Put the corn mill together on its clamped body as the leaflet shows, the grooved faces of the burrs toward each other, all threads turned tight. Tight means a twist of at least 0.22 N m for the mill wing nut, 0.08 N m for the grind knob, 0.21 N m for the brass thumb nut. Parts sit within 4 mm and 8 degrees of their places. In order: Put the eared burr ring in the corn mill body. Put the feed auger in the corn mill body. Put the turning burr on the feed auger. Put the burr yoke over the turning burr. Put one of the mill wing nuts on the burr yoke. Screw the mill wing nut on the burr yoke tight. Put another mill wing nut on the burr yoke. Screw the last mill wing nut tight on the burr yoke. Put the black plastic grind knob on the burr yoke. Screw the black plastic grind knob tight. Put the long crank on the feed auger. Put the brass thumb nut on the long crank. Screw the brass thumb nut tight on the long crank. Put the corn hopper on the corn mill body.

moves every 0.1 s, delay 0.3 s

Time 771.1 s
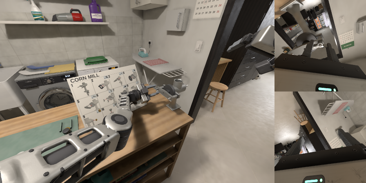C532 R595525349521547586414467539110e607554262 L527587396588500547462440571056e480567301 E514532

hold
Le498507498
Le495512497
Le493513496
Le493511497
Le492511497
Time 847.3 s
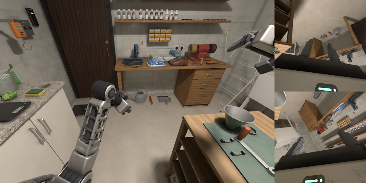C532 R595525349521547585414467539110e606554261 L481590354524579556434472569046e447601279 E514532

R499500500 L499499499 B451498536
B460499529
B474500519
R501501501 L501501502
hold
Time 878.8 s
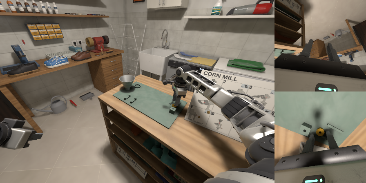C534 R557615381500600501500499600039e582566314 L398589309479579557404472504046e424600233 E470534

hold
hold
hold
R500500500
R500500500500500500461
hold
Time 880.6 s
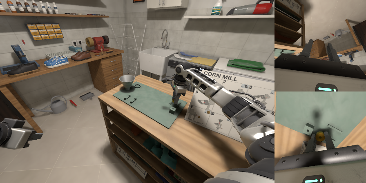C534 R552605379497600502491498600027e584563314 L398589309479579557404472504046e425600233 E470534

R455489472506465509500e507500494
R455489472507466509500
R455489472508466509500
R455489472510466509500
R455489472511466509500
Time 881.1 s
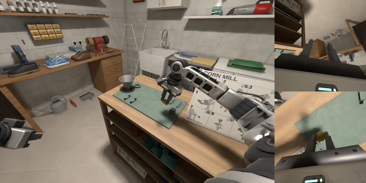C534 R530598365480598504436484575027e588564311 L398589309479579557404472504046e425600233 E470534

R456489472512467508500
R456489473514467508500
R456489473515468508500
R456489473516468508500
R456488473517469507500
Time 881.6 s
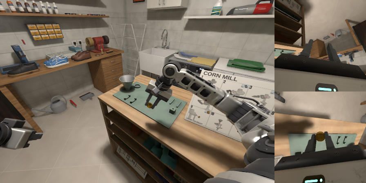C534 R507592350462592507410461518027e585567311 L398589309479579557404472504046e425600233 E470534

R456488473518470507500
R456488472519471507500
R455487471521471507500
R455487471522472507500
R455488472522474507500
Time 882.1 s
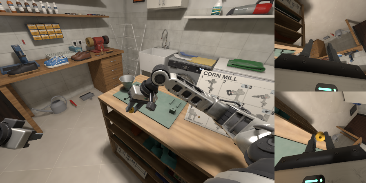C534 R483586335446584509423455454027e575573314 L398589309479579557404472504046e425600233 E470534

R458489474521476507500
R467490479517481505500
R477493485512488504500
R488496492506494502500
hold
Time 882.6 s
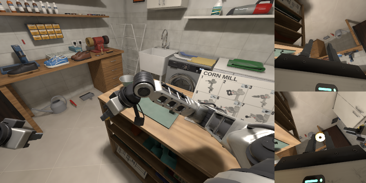C534 R461580321432573512458475413027e560577318 L398589309479579557404472504046e425600233 E470534

hold
hold
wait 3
R500501501
hold
hold
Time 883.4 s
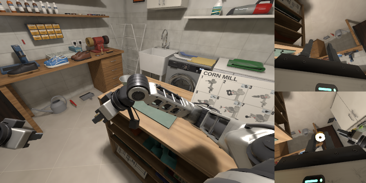C534 R458579319430571512463479409027e558577318 L398589309479579557404472504046e425600233 E470534

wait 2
B495500502
B488500506
B481500509
B476500512
B470499515
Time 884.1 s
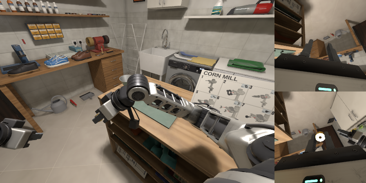C534 R458579320430571512463479410027e558577318 L398590309479579557404472504046e425600233 E470534

B464499518
R501499499 B458499520
B453499522
R500499499 L500500499 B448499525
B444499528
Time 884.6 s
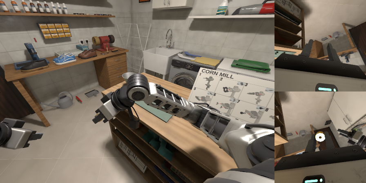C534 R458579320430571512463479409027e558577318 L398589309479579557404472504046e425600233 E470534

B440499530
B437498531
B434498532
B431498533
B428498535
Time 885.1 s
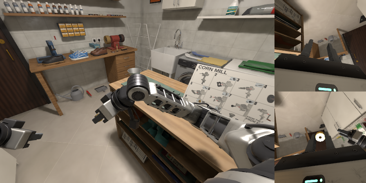C534 R458579320430571512463479409027e558577318 L398590309479579557404472504046e425600233 E470534

B427497536
B426497537
L500500500 B425497536
R500500500 B425498536
B425498536
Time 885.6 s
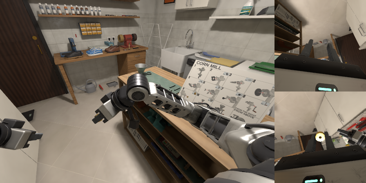C534 R458579320430571512463479409027e558577318 L398589309479579557404472504046e425600233 E470534

B426498536
B428497536
B430497535
B433498533
B436499531
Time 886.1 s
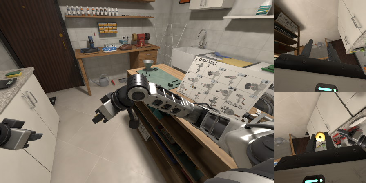C534 R458579320430571512463479409027e558577318 L397589309479579557404472504046e425600233 E470534

B439499529
B443498528
B448498526
L500500501 B453499523
B457500521
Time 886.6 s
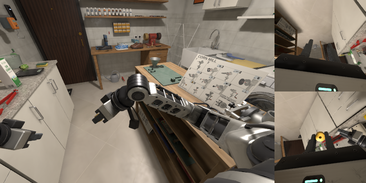C534 R458579320430571512463479409027e558577318 L397589309479579557404472504046e425600233 E470534

B462500518
L501500501 B468499516
R501500501 B475499512
B481500510
B487500507
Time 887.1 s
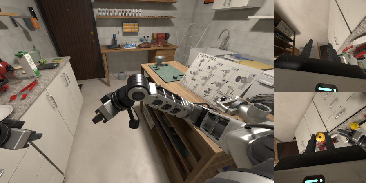C534 R458579320430571512463479409027e557577319 L398589309479579557404472504046e424600233 E470534

B492500504
B497500499
B500500492
B501500483
B500500474
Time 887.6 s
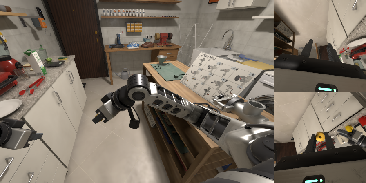C534 R458579320430571512463479409027e558577318 L398589310479579557404472504046e424600233 E470534

B500500465
B500500457
R501500501 L500500501 B500500450
B499500443
B499500437
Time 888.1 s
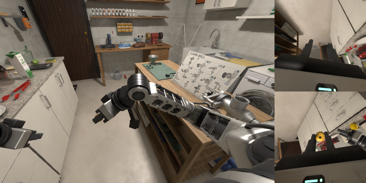C534 R458579320430571512463479409027e558577318 L398589310479579557404472504046e425600233 E470534

L501500500 B500500431
B500500426
B500500422
L501499500 B500500419
B500500417
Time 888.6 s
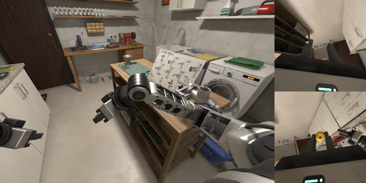C534 R458579320430571512463479409027e558577318 L398589310479579557404472504046e425600233 E470534

B500500416
L500500500 B500500416
B500500417
B500500419
B500500422
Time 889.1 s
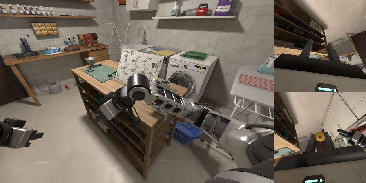C534 R458579320430571512463479409027e558577318 L398589310479579557404472504046e425600233 E470534

B500500426
B500500430
B500500435
B500500442
B500500449
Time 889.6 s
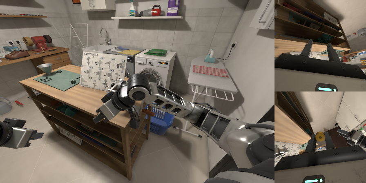C534 R458579320430571512463479409027e558577318 L398589310479579557404472504046e425600233 E470534

L499500499 B500500457
B500500464
B500500473
R499500499 B500500481
B500500491
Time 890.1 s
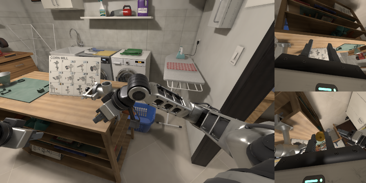C534 R458579320430571512463479409027e558577318 L398589310479579557404472504046e424600233 E470534

L499500499
hold
hold
hold
R503501508500501504500 L508503504502501499497
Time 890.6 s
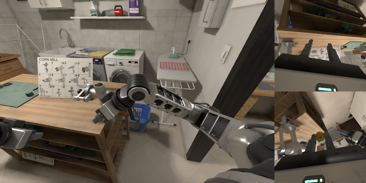C534 R458579320430571512463479409027e558577318 L398589310479579557404472504046e425600233 E470534

R507503516499502509500 L518506509504502499500
R513505527499503514500 L532510515507504498495
R517506536499503519500 L542513519509506497488
R520508544501502523500 L549516523510506496500
R523508548503502524500 L552517525511506495493
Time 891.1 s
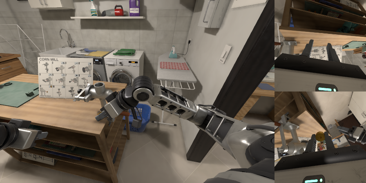C534 R461580326423562513464474411027e567579314 L405592313482576562404473505038e429602232 E470534

R522506547505501523500 L549516523511506495500e523508485
R520505544507501521500e507516478 L545514520511505495500e513506485
R519505542508501520500e487535473 L545514521511504495493e505505486
R520506540510500519500e472542474 L549516523511505494500e501503489
R514505534510500517500e467533484 L553517524512505492493e499502492
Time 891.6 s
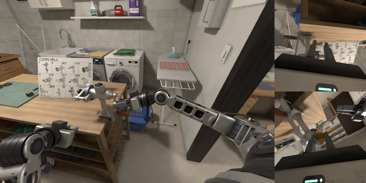C534 R472584350405526517475466409027e584581301 L430600325495564577403480511024e442607225 E470534

R501503522507500511500e471519496 L555518524512505491500e499501496
R492500511504500505500 L555518524512504490496e500500502
R493499504 L554517525512504490500e498497509
L549517527510504490495e499495516
L537516531508503493500e500492525
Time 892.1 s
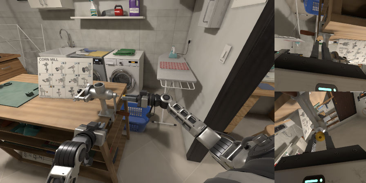C534 R476586365402500519482472406027e570595295 L458609338509546588402491515003e443608222 E470534

L525515531505502495500e498489529
L513511526e496488527
L505507518e496491519
hold
hold
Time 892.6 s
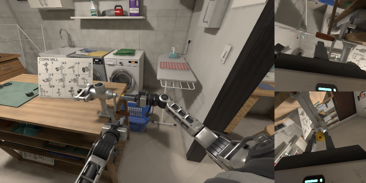C534 R476586365402500519482473405027e570595295 L476617353518533593402500519000e443603234 E470534

hold
hold
hold
L499500501
hold
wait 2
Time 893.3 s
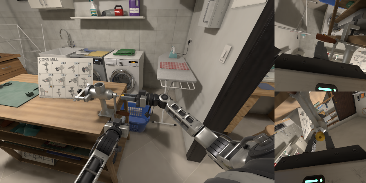C534 R476586365402500518482473405027e570595295 L476617355518534592402500519000e442602236 E470534

R499500500 L500500501
R497500501 L500501503
R495500502 L501502505
R495500502 L501502505
R494500501500501500500 L501502505
R494500501 L501501505
R494499501 L501502505
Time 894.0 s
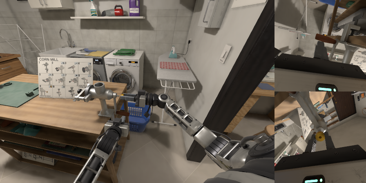C534 R474586365402500518482473405027e568595296 L477618356518534592402500519000e443601238 E470534

R495500501 L501502505
R494500501 L501502505
R494500501 L501501505
R494500501 L501502505
R495500501 L501502505
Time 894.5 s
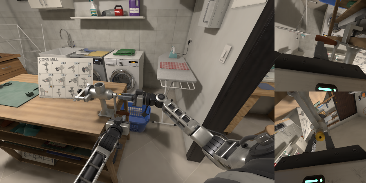C534 R471586366402500519481473406027e566595297 L477619359518534592402500519000e444600240 E470534

R496500501 L501501504
hold
hold
R498500501496500501500
R498500501476500505500 L500501500
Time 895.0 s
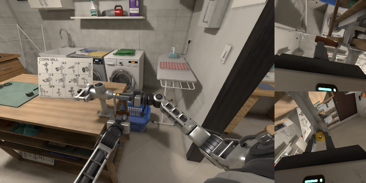C534 R469586366402500519481473406027e564595298 L478620361518534593402500519000e445599242 E470534

R498500501455500509500
R498500501444500511500e511489508
R498500501441500511500
R498500501441500511500
R498500501441500511500
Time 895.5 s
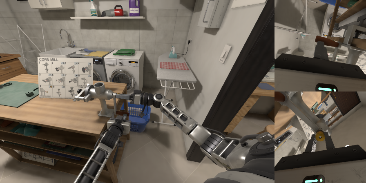C534 R469586366402500519485434426027e567593300 L478620361518534593402500519000e445599242 E470534

R498500501441500511500
R498500501441500511500e509486511
R498500501441500511500
R498500501441500511500
R498500501441500511500e503491506
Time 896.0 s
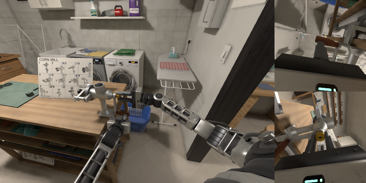C534 R469586366402501519503403523027e573586304 L478620361518534593402500519000e445599242 E470534

R498500500441500511500e501496503
R498500500441500511500e499499502
R498500500441500511500e498500501
R498500500441500511500e497501500
R498500500441500511500e497502500
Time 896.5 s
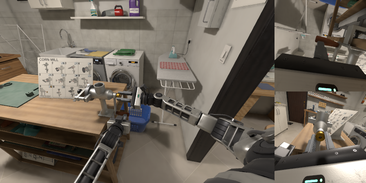C534 R469586366402501518517475595027e575582307 L478620361518534593402500519000e445599242 E470534

R498500500440500511500e498501501
R498500500444500511500
R498500500465500507500
R498500500486500503513
hold
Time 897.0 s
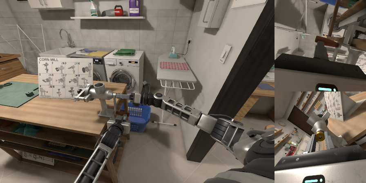C534 R469586366402500518512574566027e575582307 L478620361518534593402500519000e445599242 E470534

hold
L500500500500500501500
R500500500504500499500 L500500500
R500500500524500495500
R500500500545500492500
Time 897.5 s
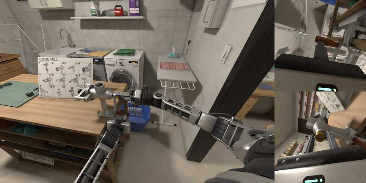C534 R468586366402500518509587549040e575582307 L478620361518534592402500519000e445599242 E470534

R500500500555500490500
R500501500557500489500
R500500500557500489500
R500500500557500489500
R500500500557500489500
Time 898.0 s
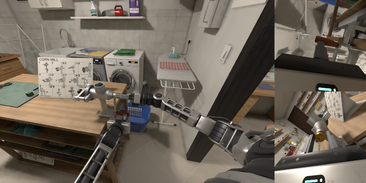C534 R468586366402500518517538591040e572587304 L478620361517534592402499519000e445599242 E470534

R500500500557500489500
R500500500557500490500
R500500500557500490500e490509494
R499500500557500489500
R500499500558500489500
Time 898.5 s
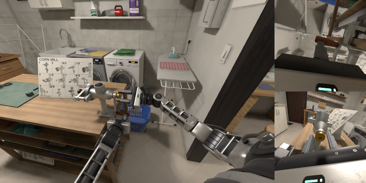C534 R468586366402501519514437577040e566593299 L478620361517534592402499519000e445599242 E470534

R500500500558499489500
R500501500557500489500
R499500500557500489500
R500500500557500489500
R500499500557500489500
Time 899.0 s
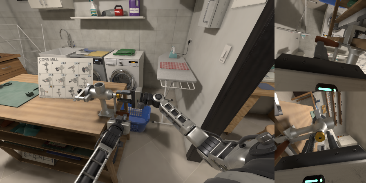C534 R468586366402500519497402483040e561597296 L478620361517534592402499519000e445599242 E470534

R500500500557500489500
R500500500558500489500
R500500500558500489500e496502499
R500500500557500489500
R500500500553500490500
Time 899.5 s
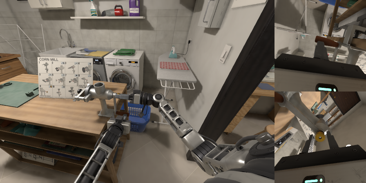C534 R468586366402500519482468407040e556600294 L478620361517534592402499519000e445599242 E470534

R499500500534500494500
R500500500513500497500
hold
R500500500
hold
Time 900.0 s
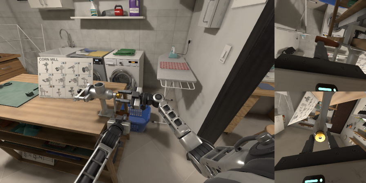C534 R468586366402500519484549415040e554601293 L478620361517534592402499519000e445599242 E470534

hold
hold
hold
R500500499
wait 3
R500500500500500500460
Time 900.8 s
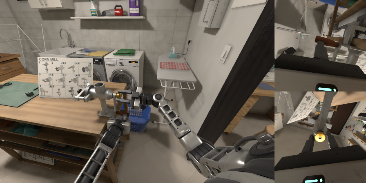C534 R468586366402500519484550415040e555601293 L478620361517534592402499519000e445599242 E470534

hold
hold
hold
R499500500488500503500
R499500500466500507500
R499500500450500509500
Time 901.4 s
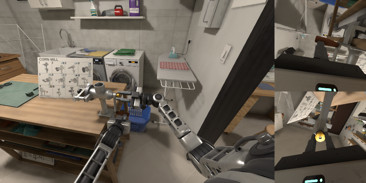C534 R468586366402500519484550415027e555601293 L478620361517534592402499519000e445599242 E470534

R500500500444500510500
R500500500443500511500
R500499500443500511500e508495505
R499499500444500511500
R499499500444500511500
